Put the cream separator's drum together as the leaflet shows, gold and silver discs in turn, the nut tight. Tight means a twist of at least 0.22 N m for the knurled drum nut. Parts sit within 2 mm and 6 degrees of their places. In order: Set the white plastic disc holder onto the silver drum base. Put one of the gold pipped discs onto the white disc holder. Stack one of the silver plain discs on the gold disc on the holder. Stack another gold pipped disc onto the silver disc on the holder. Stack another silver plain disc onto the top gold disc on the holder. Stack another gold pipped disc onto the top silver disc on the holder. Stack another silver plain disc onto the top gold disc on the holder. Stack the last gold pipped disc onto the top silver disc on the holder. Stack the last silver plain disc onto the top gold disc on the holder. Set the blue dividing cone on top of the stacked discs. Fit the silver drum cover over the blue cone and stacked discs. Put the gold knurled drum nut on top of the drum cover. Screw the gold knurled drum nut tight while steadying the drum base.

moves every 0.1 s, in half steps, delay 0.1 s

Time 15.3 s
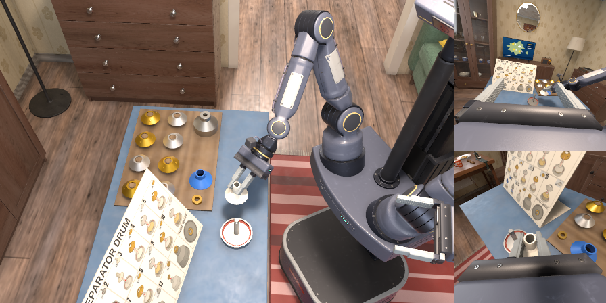C551 R506768419442558443430500571024e563686508 L592701359404507527526492596110e685690412

R500498412496500505500
R501500430496500505500
R501504454
R500510476497498503500
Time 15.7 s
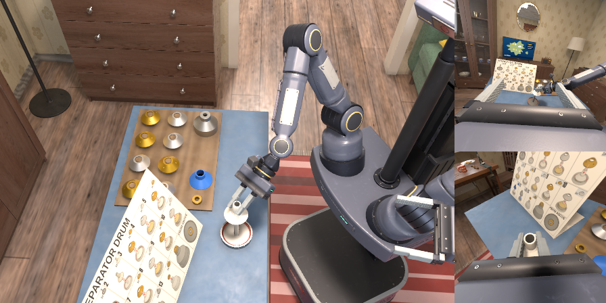C551 R506768403440555441430500571024e555689498 L592701359404507527526492596110e685690412

R500516489497500501500
R501522498
R502524501
R503538503
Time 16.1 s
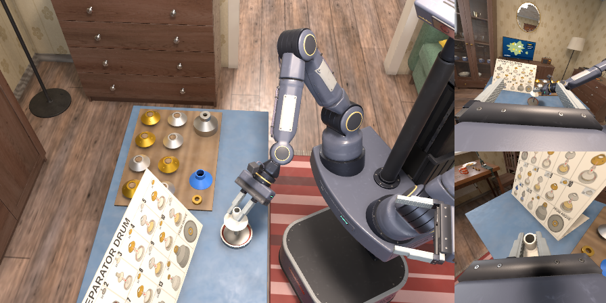C551 R506770402440553440430501571024e552691497 L592700359404507527526492596110e685689412

R501562503
R501590503
R501604503
R499564502
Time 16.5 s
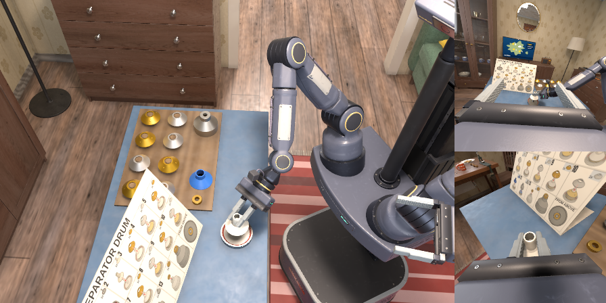C551 R506783402440553440430501571024e542699493 L592701359404507527526492596110e685690412

R501554503
R501542503
R501526503503500499526
R501514503
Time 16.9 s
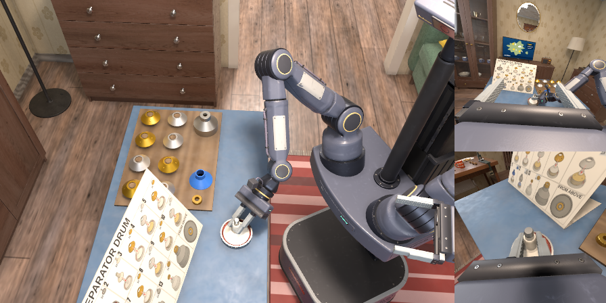C551 R506791403439552440430500571024e536705491 L592701359404507527526492596110e685690412

R499510502
R499506502502500496500
hold
hold
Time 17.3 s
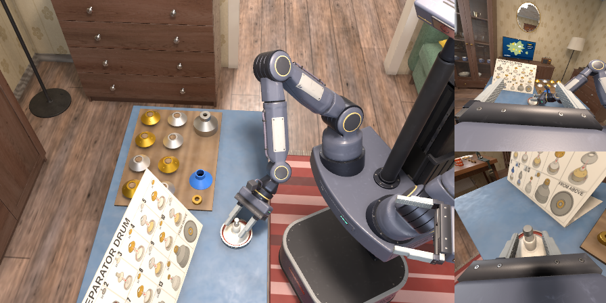C551 R506792403440554441430501571050e536705491 L592701359404507527526492596110e685690412

hold
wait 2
R502500501
R502498501
hold
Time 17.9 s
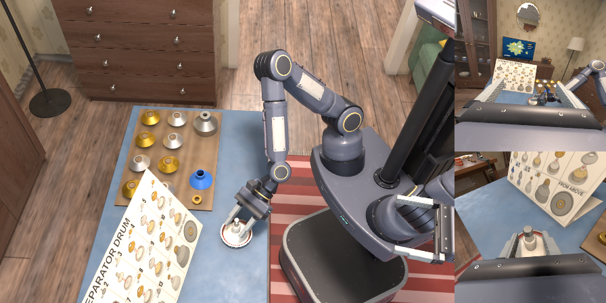C551 R506792403440554441430501571050e536705491 L592701359404507527526492596110e685690412

hold
hold
R504488502
R503472503
R502446510
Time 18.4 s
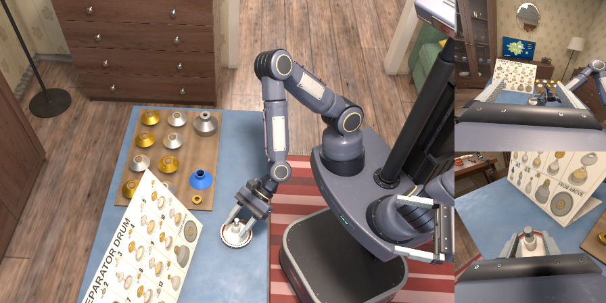C551 R506789403440554441430501571050e538702492 L592701359404507527526492596110e685690412

R498428519500502500540
R479424541500506500500
R458442564500510500500
R439476582501514498500
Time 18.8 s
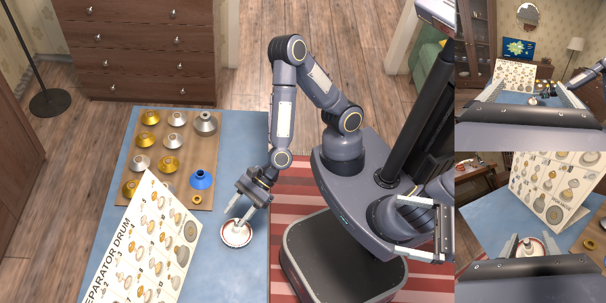C551 R503776408439554443432501573064e550692501 L592701359404507527526492596110e685690412

R432504588501514498500
R429520589501516498500
R427522590502516501500
R427522590502516501500
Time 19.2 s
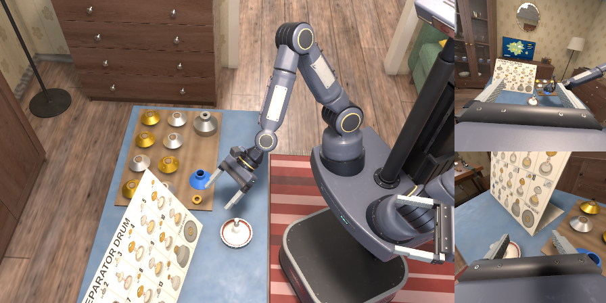C551 R489776426434555450440501580090e551693510 L592701359404507527526492596110e685690412

R429522589500516500500
R429522589500516500500
R431522590501516498500
R432522588503514499500e498508519
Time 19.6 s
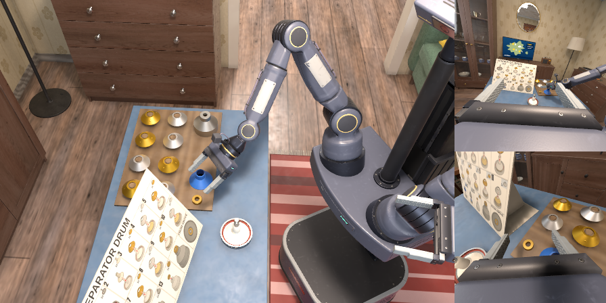C551 R473780444428555458449501586090e549696517 L592701359404507527526492596110e685690412

R430520587503514499500
R430522587500516500500
R435520585500516500500
R450516567500512500500
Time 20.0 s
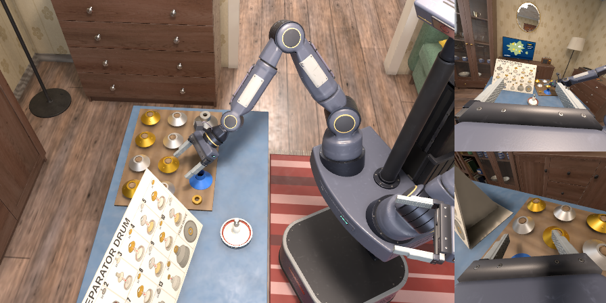C551 R459784462425557466459501591090e546701521 L592701359404507527526492596110e685690412

R463510549500508500500
R478508530500506500500
R487506518
R496502509502502501500
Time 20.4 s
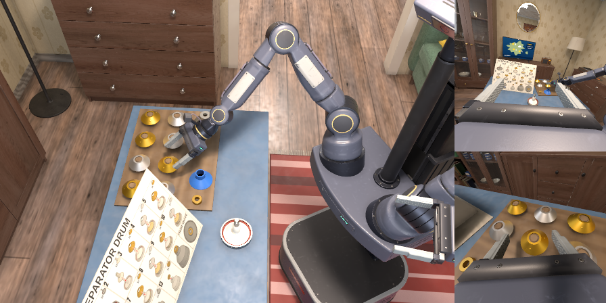C551 R451786471423557470464501593090e544703523 L592701359404507527526492596110e685690412

R500502504
hold
hold
R498510499
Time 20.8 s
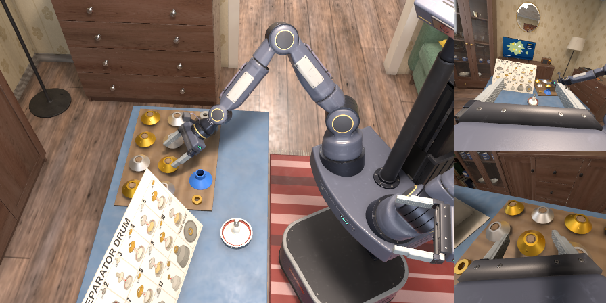C551 R450786472423557471465500594090e544703523 L592701359404507527526492596110e685690412

R496518498
R491532496
R488540497
R489538495
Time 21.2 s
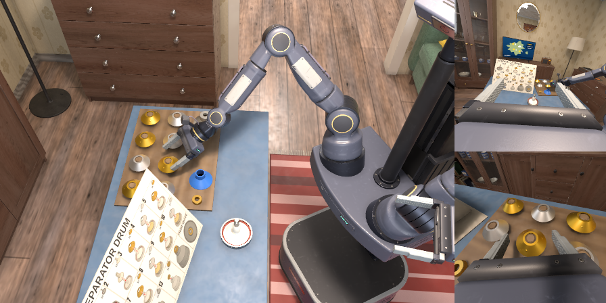C551 R448793471423557471465500594090e540708523 L592701359404507527526492596110e685690412

R495530498
R498524499
R500518500
hold
